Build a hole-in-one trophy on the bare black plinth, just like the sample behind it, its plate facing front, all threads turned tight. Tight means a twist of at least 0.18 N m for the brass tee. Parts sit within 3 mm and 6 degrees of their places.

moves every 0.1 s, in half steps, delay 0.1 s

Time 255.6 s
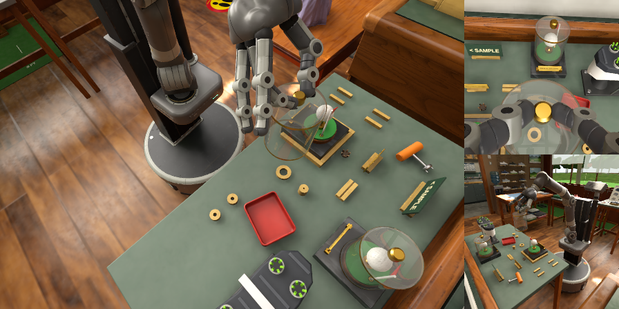C561 R525579324543571444423496436015t500481675i530605672m500519677r470597676e440582425

R572478574498480498500
R570484574498482496500
R568494572496484496500
R559506563496488498500
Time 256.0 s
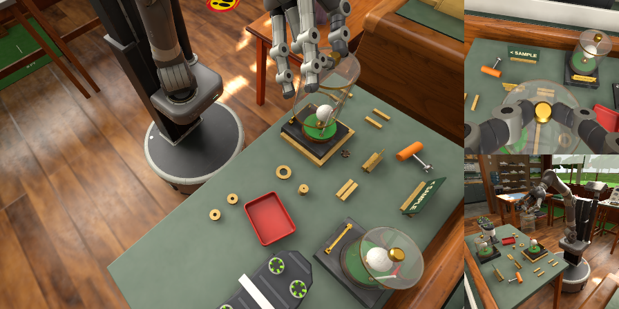C561 R543575343552569450434495425015t500481675i530605672m500519677r470597676e442582429

R543520545500492498500
R525534525
R510548510
R500558504
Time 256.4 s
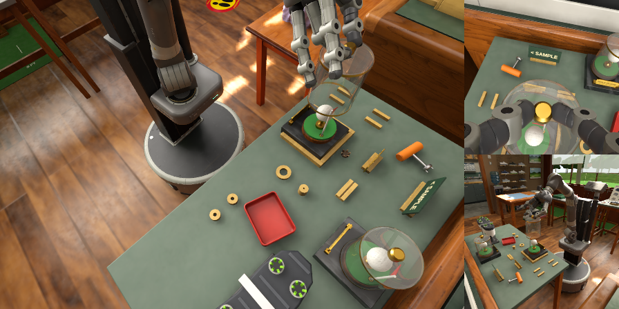C561 R550583350554568452437496423015t500481675i530605672m500519677r470597676e441581434

R498564500
R498568500
R498570500
R498562500e497500530
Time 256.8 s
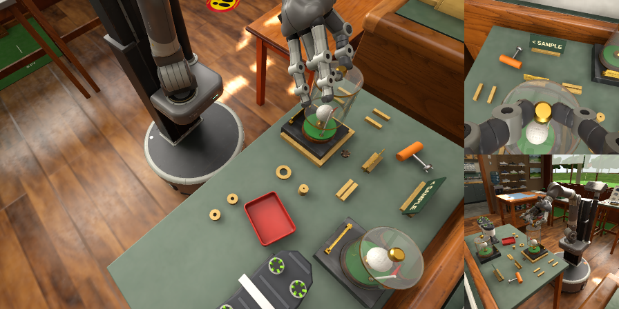C561 R550598350555568452437496423015t500481675i530605672m500519677r470597676e438581442

R498550500
R498532500
R500514502
hold
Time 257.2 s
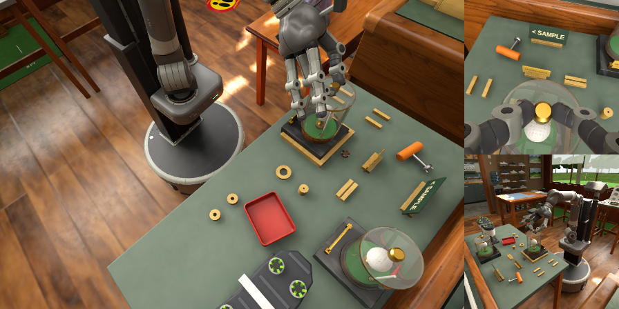C561 R550606350555568452437496423015t500481675i530605672m500519677r470597676e438581445

hold
hold
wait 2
R500502500498500500500
R500506500
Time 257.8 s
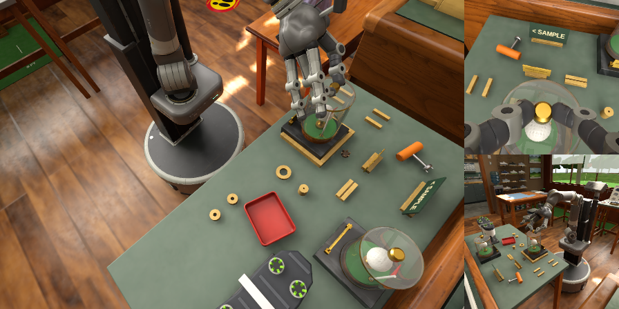C561 R550606350555568451437496423015t500481675i530605672m500519677r470597676e438581445

R500508500
R500508500
R500508500
R500508500
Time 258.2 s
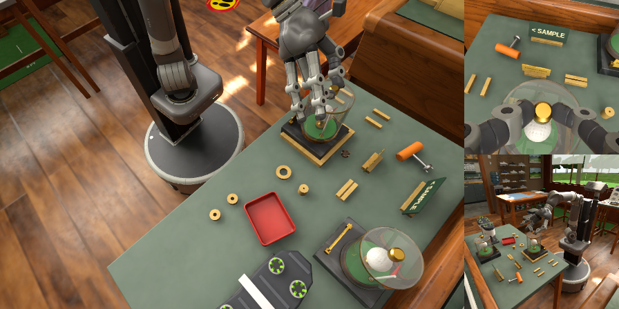C561 R550608350555568451437495423015t500481675i530605672m500519677r470597676e438581445

R500508500
R500508500
R500508502
R498510500
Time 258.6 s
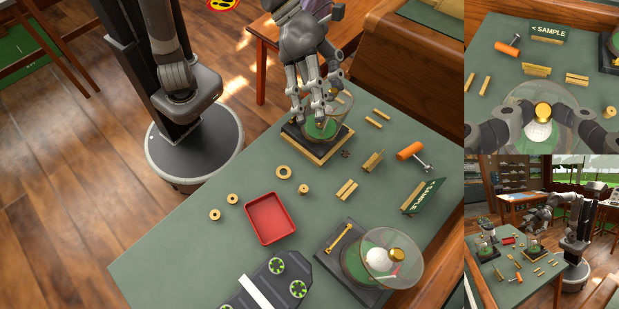C561 R550611350555568451437495423015t500481675i530605672m500519677r470597676e437581446

R498510500
R500508500
hold
hold
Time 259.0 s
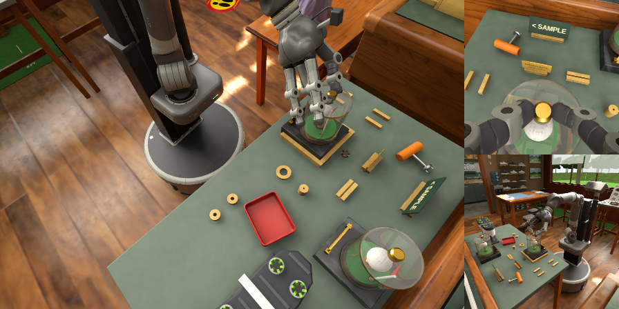C561 R550612350555568451437495423015t500481675i530605672m500519677r470597676e437581446

R498500500
hold
R500500500t500521491m500467484r500499500
Rt500508497i500501499m500486495
Rt500499500i500501500m500501500r500501500
Rt500498500m500502500r500501500
Rt500497500i500502499m500502500
Rt500496500m500503500
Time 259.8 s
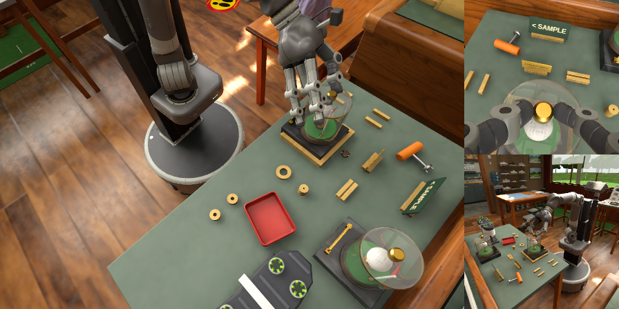C561 R550612350555568451437495423020t500479675i530605672m500522678r470597676e437581446

Rt500490500i500509494m500508500r500512493
Rt500488500i500510493r500516491
Rt500488501i500508494m500505500r500516490
Rt500490501i500507495r500514490
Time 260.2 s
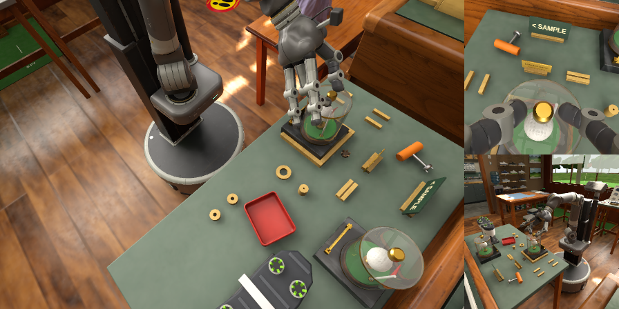C561 R550612350555568451437495423035t500471675i530613667m500529678r470609669e437581446

R500500500t500488501i500507494m500504500
R494484506t500480500i500509492m500512500r500508493
R486464514t500476499i500507494m500515500
R480444520t500488500r500506495
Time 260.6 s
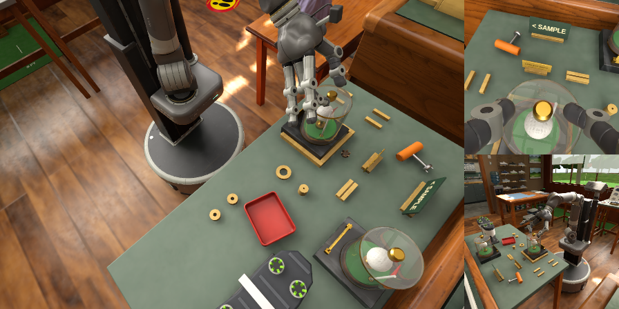C561 R549610351555568451437495423056t500456676i530621660m500536678r470615665e437581447

R478436521t500498500i500503498m500507500r500505496
R480444518t500505501
R486460512r500505496
R494478506r500505496
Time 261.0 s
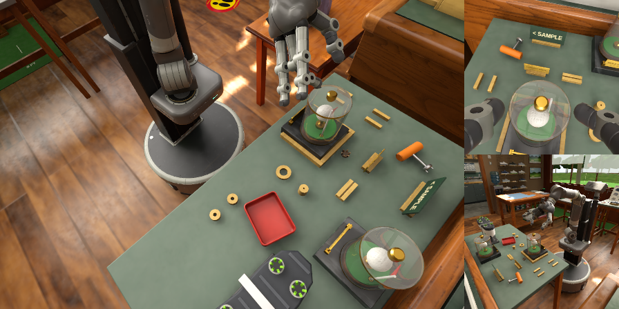C561 R544597355555568451437495423071t500451676i530624658m500545678r470618663e436581451

Rr500505496
Rr500505495
hold
Rr500504496
hold
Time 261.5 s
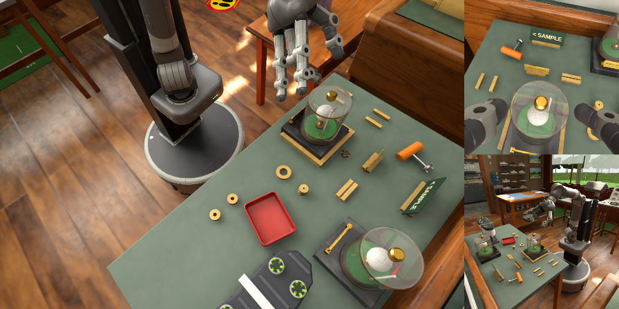C561 R544596355555568451437495423070t500452676i530623658m500545678r470620661e436581451

Rr500505496
Rr500505496
hold
Rr500501499
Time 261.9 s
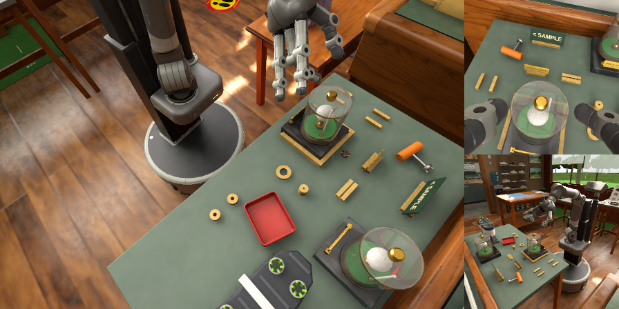C561 R544596355555568451437495423070t500452676i530623658m500545678r470624658e436581451

Rr500501499
hold
hold
hold
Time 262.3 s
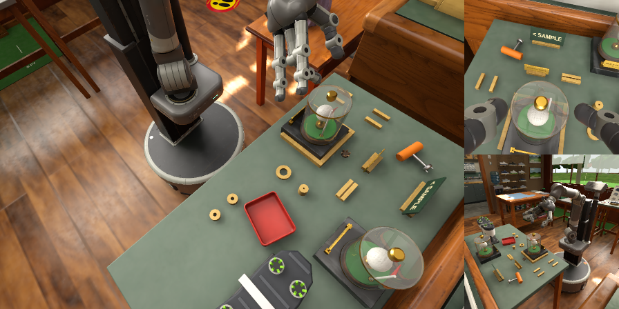C561 R544596355555568451437495423070t500452676i530623658m500545678r470623658e436581451

hold
hold
